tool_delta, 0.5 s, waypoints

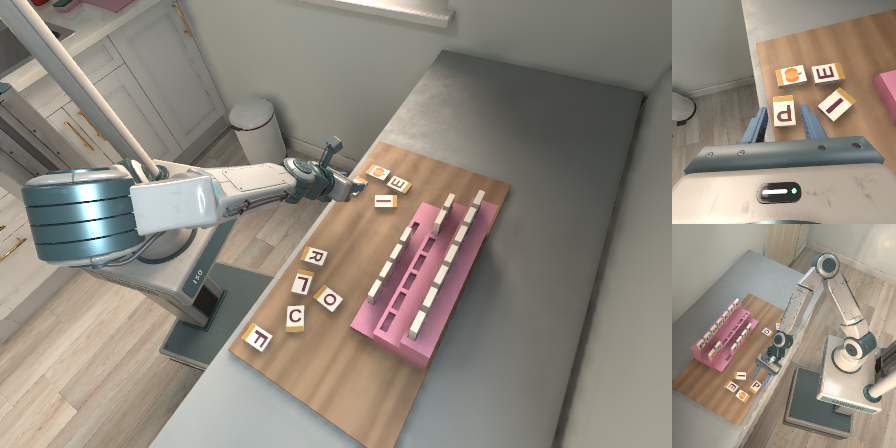R -38 659 561, 46 70 54, 75 1 -66, 47. Base. Camera 718, -9 83 55, 99 11 0

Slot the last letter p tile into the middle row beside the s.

R478500520501500499500 B500500500
